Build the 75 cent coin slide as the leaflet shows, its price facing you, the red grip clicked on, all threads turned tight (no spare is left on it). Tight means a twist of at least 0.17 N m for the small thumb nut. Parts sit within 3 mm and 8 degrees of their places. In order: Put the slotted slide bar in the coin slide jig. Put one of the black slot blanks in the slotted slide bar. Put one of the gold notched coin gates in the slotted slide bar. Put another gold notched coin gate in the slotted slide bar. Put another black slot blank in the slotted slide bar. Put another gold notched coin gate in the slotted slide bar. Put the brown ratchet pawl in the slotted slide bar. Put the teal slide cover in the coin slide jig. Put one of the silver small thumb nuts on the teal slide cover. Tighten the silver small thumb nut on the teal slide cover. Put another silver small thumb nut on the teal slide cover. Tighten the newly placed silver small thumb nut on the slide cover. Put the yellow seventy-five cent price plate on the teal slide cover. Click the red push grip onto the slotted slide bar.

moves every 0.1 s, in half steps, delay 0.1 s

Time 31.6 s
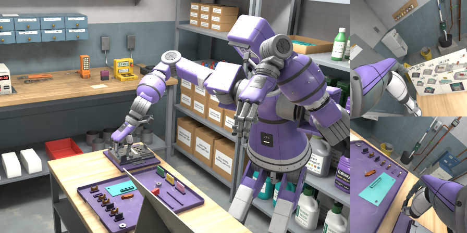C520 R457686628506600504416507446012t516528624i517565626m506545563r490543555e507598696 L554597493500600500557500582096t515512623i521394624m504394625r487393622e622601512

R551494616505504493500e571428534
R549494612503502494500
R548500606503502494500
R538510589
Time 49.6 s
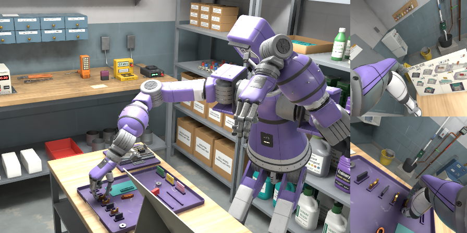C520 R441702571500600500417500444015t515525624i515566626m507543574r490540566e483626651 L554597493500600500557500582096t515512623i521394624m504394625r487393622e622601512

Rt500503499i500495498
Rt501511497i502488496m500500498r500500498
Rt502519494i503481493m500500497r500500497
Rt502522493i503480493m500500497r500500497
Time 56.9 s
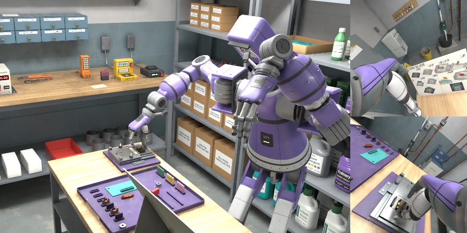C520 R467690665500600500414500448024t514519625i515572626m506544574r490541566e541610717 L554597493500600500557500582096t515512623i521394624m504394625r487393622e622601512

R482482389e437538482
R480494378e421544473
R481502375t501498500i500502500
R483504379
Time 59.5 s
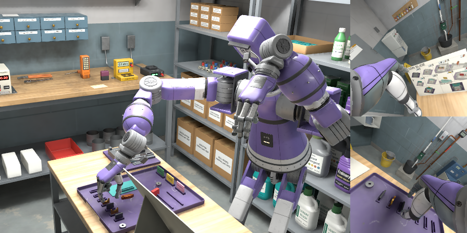C520 R451696556499600499415499447025t515519624i515574626m506544574r490541566e482618638 L554597493500600500557500582096t515512623i521394624m504394625r487393622e622601512

R499534498
R499524498
R500512500
hold
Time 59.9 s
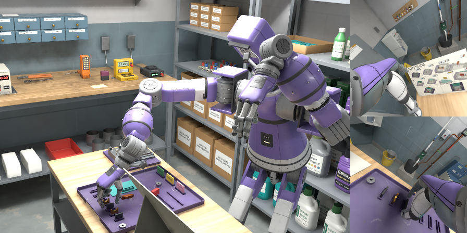C520 R451702556500600500416500446025t515519624i515574626m506544574r490541566e482621636 L554597493500600500557500582096t515512623i521394624m504394625r487393622e622601512

hold
Rt500503500i500496500
Rt500505500i500494500
Rt500505500i500494500
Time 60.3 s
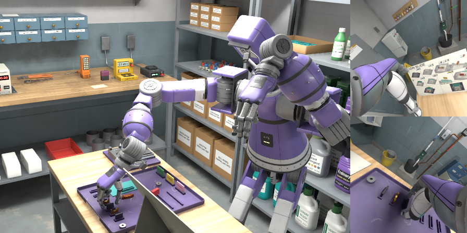C520 R451702556500600500416500446023t515521624i515572626m506544574r490541566e482621636 L554597493500600500557500582096t515512623i521394624m504394625r487393622e622601512

Rt500505500i500494500
Rt500504500i500494500
Rt500504500i500494500
Rt500503499i500495498
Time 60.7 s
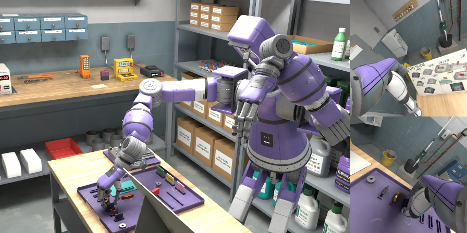C520 R451702556500600500416500446015t515525625i515566626m506544574r490541566e482621636 L554597493500600500557500582096t515512623i521394624m504394625r487393622e622601512

Rt501511497i502488496m500500498r500500498
R500502500t501520494i503481493m500500497r500500497
Rt502522493i503480493
Rm500500497r500500497
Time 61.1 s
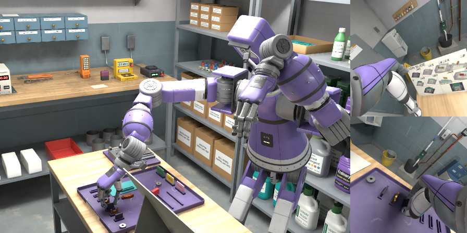C520 R451702556500600500416500446013t515526624i516564625m506544572r490541563e482621636 L554597493500600500557500582096t515512623i521394624m504394625r487393622e622601512

Rm500500497r500500497
Rm500500497
Rm500500497r500500497
hold
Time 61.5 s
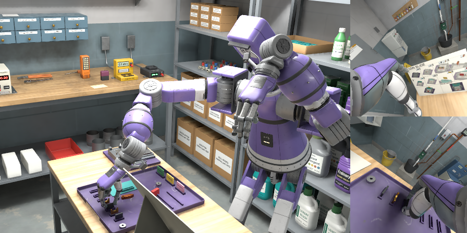C520 R451702556500600500416500446012t516527624i515564625m506544568r490541560e482621636 L554597493500600500557500582096t515512623i521394624m504394625r487393622e622601512

R500496500m500500497r500501497
R500484500
R500468504m500500497e499480510
R502448524t501520494r499501499
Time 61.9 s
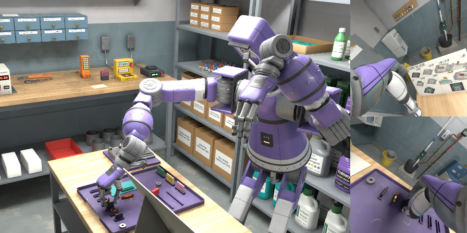C520 R451699556500600500416500446012t516527624i515564625m506544565r490542557e482619637 L554597493500600500557500582096t515512623i521394624m504394625r487393622e622601512

R505436550501500497500
R510448584
R515470609503500496500
R514484625504500495500
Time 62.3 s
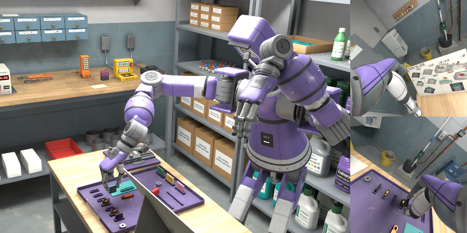C520 R452690568501600500416501446012t515527624i515564625m506544563r489542556e482616649 L554597493500600500557500582096t515512623i521394624m504394625r487393622e622601512

R514490625
R515494622503502496500
R516496624503502494500
R515496626503502494500
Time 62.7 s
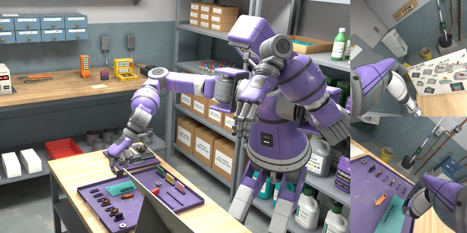C520 R456687597504600502415505447012t515527624i515564625m506544563r489542556e492618680 L554597493500600500557500582096t515512623i521394624m504394625r487393622e622601512

R515494626e579522605
R514494625503502496500e585524595
R515494622504500495500e588520584
R514494625504500495500e592512575
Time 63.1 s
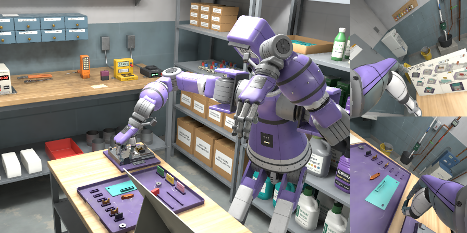C520 R459686623506600504415507448012t515527624i515564625m506544563r489542556e510622701 L554597494500600500557500582096t515512623i521394624m504394625r487393622e622601512

R514496625504502495500e594510567
R514494625503502494500
R515496622
R513498623503502496500e585488538
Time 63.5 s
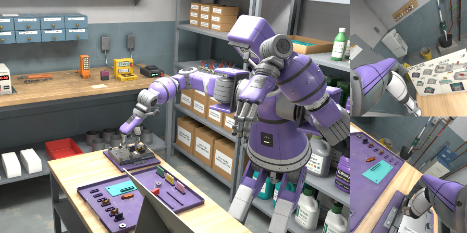C520 R463685649509599505415511449012t515527624i515564625m506544563r489542556e529622713 L554597493500600500557500582096t515512623i521394624m504394625r487393622e622601512

R513502614503502496500e575496527
R510512597e558498518
R509522570503500496500e534504508
R505530538
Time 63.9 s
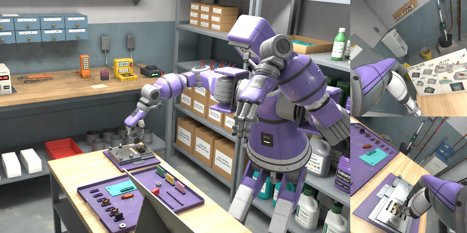C520 R465687669512599507415513449012t515527624i515564625m506544563r489542556e542622717 L554597493500600500557500582096t515512623i521394624m504394625r487393622e622601512

R501530513
R498520501
hold
hold
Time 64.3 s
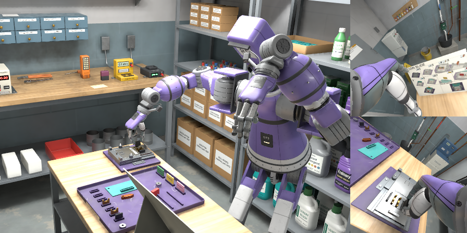C520 R465691671512599507415514450012t515527624i515564625m506544563r489542556e542623717 L554597493500600500557500582096t515512623i521394624m504394625r487393622e622601512

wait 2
R499506498500502500500
R499512498500504500500
R499512498
R501510497
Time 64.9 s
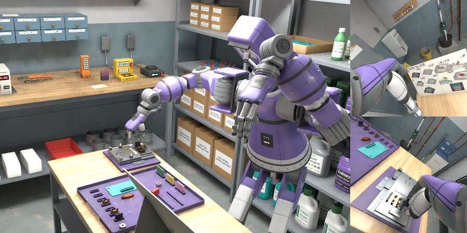C520 R465693671512599507414514451012t515527624i515564625m506544563r489542556e541623717 L554597493500600500557500582096t515512623i521394624m504394625r487393622e622601512

R501508497
hold
hold
R497500504
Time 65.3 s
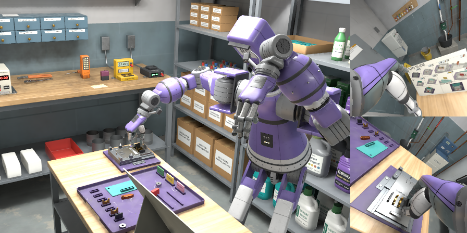C520 R465694670512599507414514451012t515527624i515564625m506544563r489542556e541623717 L554597493500600500557500582096t515512623i521394624m504394625r487393622e622601512

R497500502
R495500498
R499502498497500504500
R503504501494500510500
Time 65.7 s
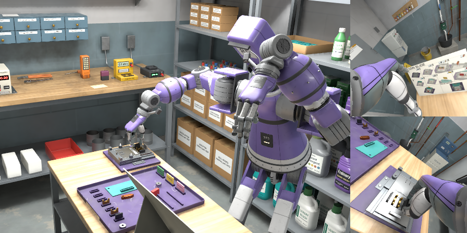C520 R464694670512599507414514451012t515527624i515564625m506544563r489542556e541624717 L554597493500600500557500582096t515512623i521394624m504394625r487393622e622601512

R505506502493500513500
R505506502492500511500e524502505
R503504501495500507500
hold
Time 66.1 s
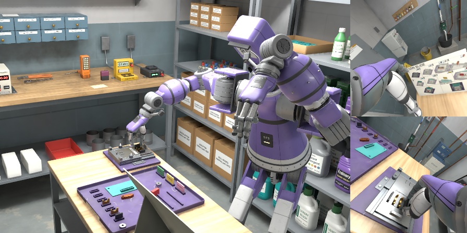C520 R465695670504600502413505451012t515527624i515564625m506544563r489542556e545624718 L554597493500600500557500582096t515512623i521394624m504394625r487393622e622601512

hold
hold
hold
R503504501497500504500
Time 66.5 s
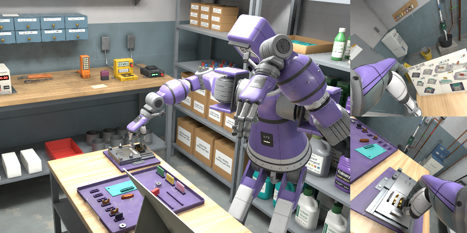C520 R465695670504600502413504451012t515527624i515564625m506544563r489542556e546625718 L554597493500600500557500582096t515512623i521394624m504394625r487393622e622601512

R504508503497500506500t502516496i503485496m500501499r500501500e514494504
R503506501497500506500t501505499i501495499m500500499r500501500e504484503
R500502500t500499500i499500500m500499500r500499500e493482499
R497498499t500499500i499501500m500499501r500499500e491480500
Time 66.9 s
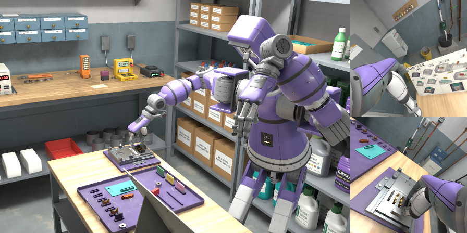C520 R465696671500600500413500451014t515526624i515565626m506544563r489543556e546622718 L554597493500600500557500582096t515512623i521394624m504394625r487393622e622601512

R497498499t500498500i500501500m500500501e487484498
R497496499t500498500i500502500e487480498
R500498500t500496500i500504500e493482499
hold
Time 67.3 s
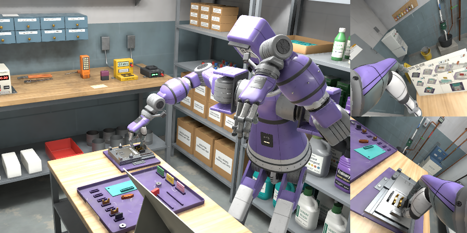C520 R465696670500600500413500451018t515523624i515568626m506544564r489542556e544618718 L554597493500600500557500582096t515512623i521394624m504394625r487393622e622601512

R500498500t500498500i500503500m500499504r500499504
R500500500
hold
R499496498
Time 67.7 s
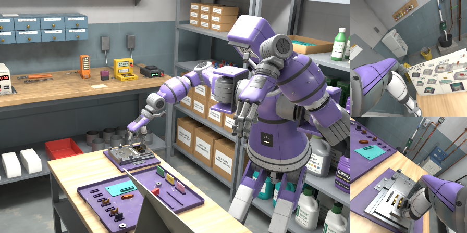C520 R465695670500600500413500451020t515522624i515571626m506543567r489541560e544618718 L554597493500600500557500582096t515512623i521394624m504394625r487393622e622601512

R500476491
R496456477m500500501r500500501
R490460437500498500500m500500502r501499503e471498493
R481478396m500500502r501499504e438516484
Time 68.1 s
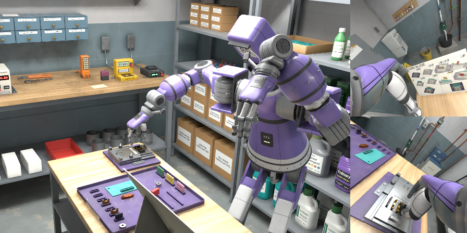C520 R464690667500600500413500451021t515521624i515571626m506543568r489541561e544616718 L554597493500600500557500582096t515512623i521394624m504394625r487393622e622601512

R476494374500498500500m500500502r500499504e413530471
R475500368500498500500t500498500i500503499m500500502r500500503e399532458
R475504368500498500500m500500502e394526449
R476506367500498500500i500502500m500500502e392514434
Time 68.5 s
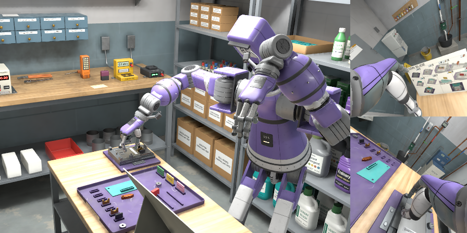C520 R459689638501600500414500449023t515520624i515573625m506543571r490540565e522622710 L554597493500600500557500582096t515512623i521394624m504394625r487393622e622601512

R476508367500496500500m500501503e391500423
R477506368e397492413
R477506368
R477508371498498501500m500500501
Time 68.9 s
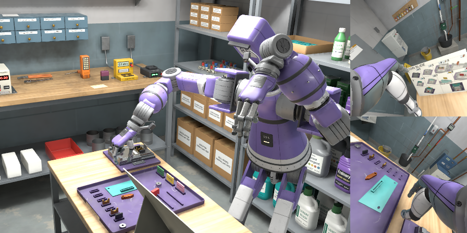C520 R454690610501600500415501447025t515520624i515574625m506544574r490540566e500621691 L554597493500600500557500582096t515512623i521394624m504394625r487393622e622601512

R478506370
R478506370499496503500
R477506368
R478510373500498500500e458484367
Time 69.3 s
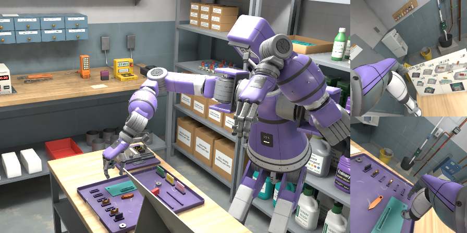C520 R449692583500600500416500446024t515519624i515574625m506543574r490540566e486617666 L554597493500600500557500582096t515512623i521394624m504394625r487393622e622601512

R482510393500498500500e475488388
R484510417e487498415
R491516446e494504439
R494520469
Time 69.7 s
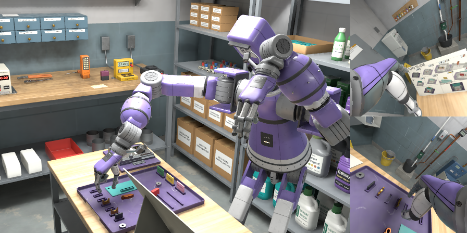C520 R446694565500600500417501445024t515519624i515574625m506543574r490540566e482615646 L554597493500600500557500582096t515512623i521394624m504394625r487393622e622601512

R498514488
hold
R498500501
hold
hold
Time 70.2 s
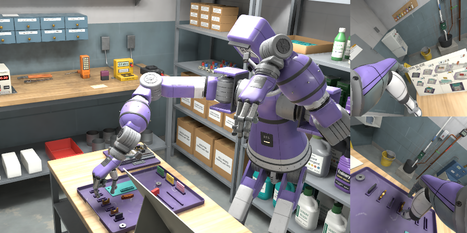C520 R446696563500600500417500445024t515519624i515574625m506543574r490540566e482616644 L554597493500600500557500582096t515512623i521394624m504394625r487393622e622601512

hold
R500514500500498500500
R501530502
R501534502
R502526499
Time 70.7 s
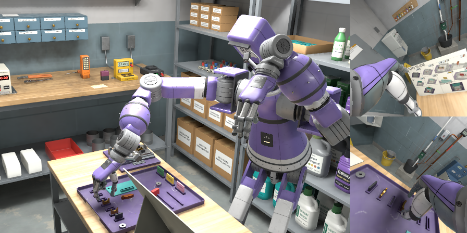C520 R446700563500600500417500444024t515519624i515574625m506543574r490540566e482617643 L554597493500600500557500582096t515512623i521394624m504394625r487393622e622601512

hold
R500504500
hold
Rt500505500i500495500
hold
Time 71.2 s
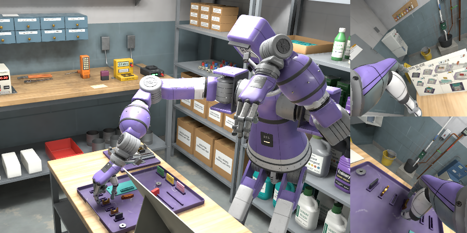C520 R446702563500600500417500444024t515520624i515574625m506543574r490540566e482619642 L554597493500600500557500582096t515512623i521394624m504394625r487393622e622601512

Ri500495500
Rt500503500i500495500
Rt500503500i500495500
Rt500503500i500494500
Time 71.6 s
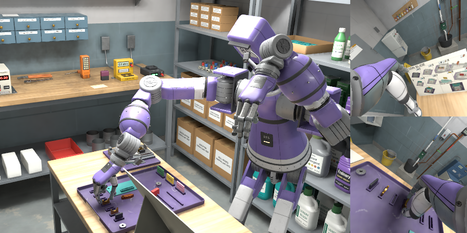C520 R446702563500600500417500444015t515525624i515567626m506543574r490540566e482619642 L554597493500600500557500582096t515512623i521394624m504394625r487393622e622601512

Rt500504500i500496500
Rt501506499i501492498m500500499
Rt501514496i502485495m500500497r500500497
Rt502521493i503479492
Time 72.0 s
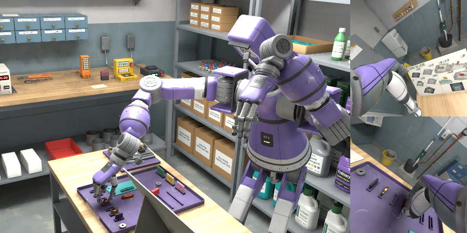C520 R446702563500600500417500444013t515526624i515564625m506544573r490540565e482619642 L554597493500600500557500582096t515512623i521394624m504394625r487393622e622601512

Rm500500497r500500497
Rt502522493i504480493m500500497r500500497
Rm500500497
Rm500500497r500500497
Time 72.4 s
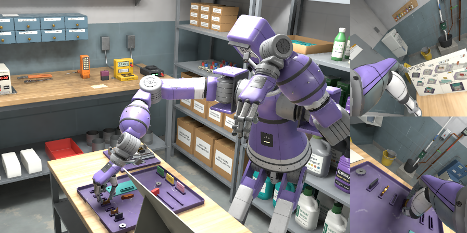C520 R446702563500600500417500444012t515527624i517564625m506544569r490540561e482619642 L554597493500600500557500582096t515512623i521394624m504394625r487393622e622601512

hold
R500490500m500500497r500501497
R500474500
R502452515m500500497r500501498
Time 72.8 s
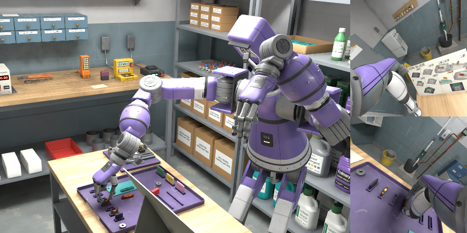C520 R446700563500600500417500444012t515527624i517564625m506544566r490541558e482618643 L554597493500600500557500582096t515512623i521394624m504394625r487393622e622601512

R506436544
R511440581501502497500e511478594
R516460612502502495500t504521494m500501499r500501499e522492614
R520480626503502494500
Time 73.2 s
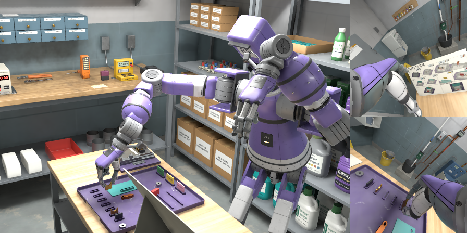C520 R447689575501600500417501445012t514527624i517564625m506544564r490542557e483615654 L554597493500600500557500582096t515512623i521394624m504394625r487393622e622601512

R520490631504502495500
R521494632504502495500
R521494632504502495500
R521494632504502495500e583536607
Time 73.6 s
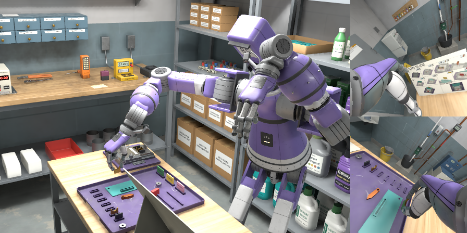C520 R452687605504600502416505446012t516527624i517564625m506545563r490543556e496619687 L554597493500600500557500582096t515512623i521394624m504394625r487393622e622601512

R520496631503502494500
R521496632
R519494633504502495500e597516576
R520494631504502495500e593512560
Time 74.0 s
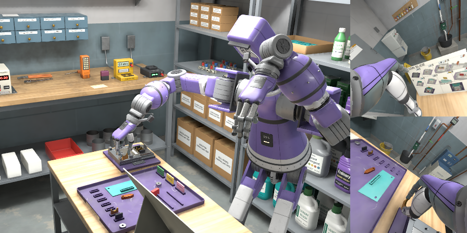C520 R457685632507600504415508447012t516527624i517564625m506545563r490543556e516625705 L554597493500600500557500582096t515512623i521394624m504394625r487393622e622601512

R519494633503502494500e596508554
R519496633503502494500e591500545
R519498629504502495500e583494534 Le502500499
R517506617e571494525
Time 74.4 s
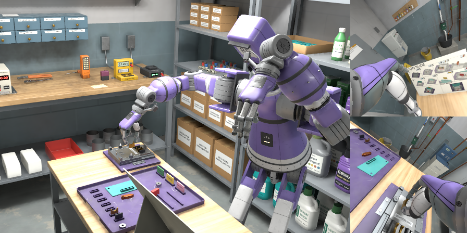C520 R460685657510599505415511449012t516527624i517564625m506545563r490543556e531626713 L554597493500600500557500582096t515512623i521394624m504394625r487393622e622601512

R513514598503502496500t504522493r500501500e555496517
R508526564e529504507
R505534529e510512501
R502530508e502510499
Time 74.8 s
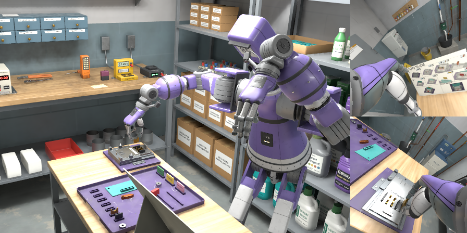C520 R463688674512599506415513450012t517527624i517564625m506545563r490543556e542626717 L554597493500600500557500582096t515512623i521394624m504394625r487393622e622601512

hold
R500504500
hold
hold
hold
